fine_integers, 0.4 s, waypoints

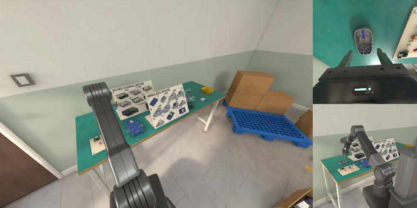R 723 169 57, -6 35 -93, -99 -15 0, 74. Base. Head -20 34. Camera -85 -30 687, 77 -28 -57, -35 -94 0
72277,16938,5696,-21856,18745,4035,7407,0,0,0,-3523,6006

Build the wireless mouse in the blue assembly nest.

72260,16946,1751,-21886,18734,4091,7407,2,-5,0,-3523,6006
